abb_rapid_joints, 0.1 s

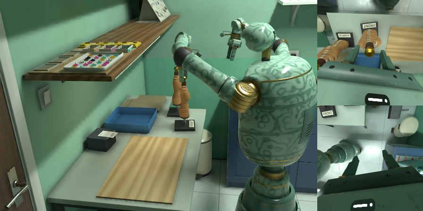R joints 117 70 -84 84 -122 131 -72, 481 -434 322, 11 23 -97, 70 -71 -9, 70. L joints 126 7 -104 69 -97 111 -140, 522 21 304, 1 1 -100, -29 96 0, 60. Torso joints 315. Base. Camera -478 1397 843, 61 -70 -38, -77 -64 -5
T_ROB_R: MoveAbsJ [117.0,69.6,-83.8,83.9,-122.2,131.4,-72.4], vmax, fine, tool0;
T_ROB_R: g_MoveTo 69.5;
T_ROB_L: MoveAbsJ [125.7,7.4,-103.9,69.5,-97.3,111.0,-140.5], vmax, fine, tool0;
T_ROB_L: g_MoveTo 60.0;
Set_torso [315.3];
Set_base [0.0,0.0,0.0];

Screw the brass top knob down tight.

T_ROB_L: MoveAbsJ [125.8,7.4,-104.0,69.3,-97.3,111.1,-140.6], vmax, fine, tool0;
Set_base [0.0,-0.1,0.0];
